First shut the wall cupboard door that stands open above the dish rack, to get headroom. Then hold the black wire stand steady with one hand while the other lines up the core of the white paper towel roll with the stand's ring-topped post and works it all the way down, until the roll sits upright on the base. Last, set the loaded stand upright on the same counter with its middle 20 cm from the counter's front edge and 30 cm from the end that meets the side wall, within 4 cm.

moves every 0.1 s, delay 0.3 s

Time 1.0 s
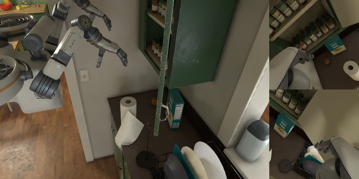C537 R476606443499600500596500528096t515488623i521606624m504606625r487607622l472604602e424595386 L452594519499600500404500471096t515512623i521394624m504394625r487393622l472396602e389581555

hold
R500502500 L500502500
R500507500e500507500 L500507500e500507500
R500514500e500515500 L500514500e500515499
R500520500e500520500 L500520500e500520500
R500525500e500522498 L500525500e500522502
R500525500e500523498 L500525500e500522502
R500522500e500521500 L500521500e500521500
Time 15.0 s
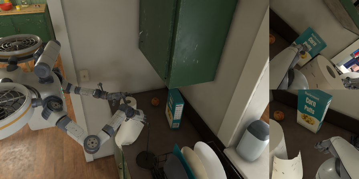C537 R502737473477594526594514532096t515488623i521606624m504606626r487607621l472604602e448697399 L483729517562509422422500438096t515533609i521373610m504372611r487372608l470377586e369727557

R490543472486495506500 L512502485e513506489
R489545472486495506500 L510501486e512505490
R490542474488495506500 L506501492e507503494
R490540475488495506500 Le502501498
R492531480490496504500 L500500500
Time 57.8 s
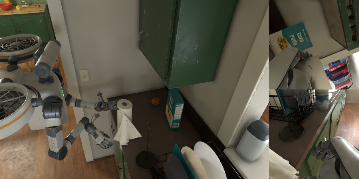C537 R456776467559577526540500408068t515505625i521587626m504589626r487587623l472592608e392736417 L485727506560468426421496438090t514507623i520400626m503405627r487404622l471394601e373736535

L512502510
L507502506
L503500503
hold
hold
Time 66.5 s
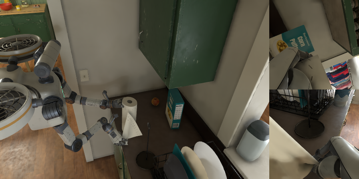C537 R485785475552582525545500410000t512542625i523551626m501551627r487548622l473549609e411736431 L492728512559468426421496438090t515507623i520400626m503405627r487404622l471394601e380734539

R498493501
R498493500
R497493500m505484492
R497492500
R498491500
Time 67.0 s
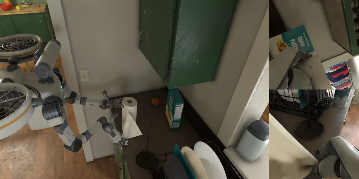C537 R484784475551582526545500411000t510545624i523549625m500554628r487549622l473549609e411736430 L492728512559468426421496438090t515507623i520400626m503405627r487404622l471394601e380734539

R498491500
R498491501
R497490501
R497489501
R497489500
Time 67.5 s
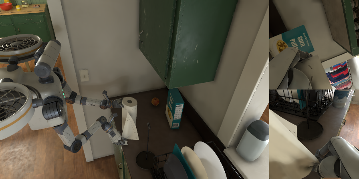C537 R483783475551582526545500411000t510546624i522548625m501556630r487549622l473549609e410736430 L492728512559468426421496438090t515507623i520400626m503405627r487405622l471394601e380734539

R498489500
R498488500
R497488500
R497487500
R497487500 L498499500
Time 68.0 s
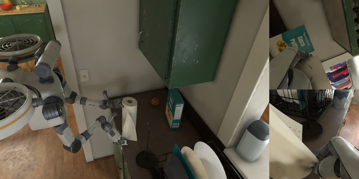C537 R483781475551582526545500411000t509546624i522547625m501556630r487549622l473549609e410736429 L493728512559468426421496438090t515507623i520400626m503405627r487405623l471394601e380734539

R497486500
R497486500
R497486500
R497485500500500499500 Lt498479502i500508502
R498485500
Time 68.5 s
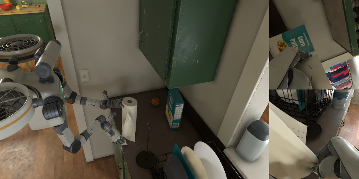C537 R482780474551582526545500411000t508546623i522546624m501557631r487548622l473549609e409736429 L493728511559468426421496438090t516507623i520400626m503405627r487405623l471394601e380734539

hold
hold
R498487500i497485492
hold
hold
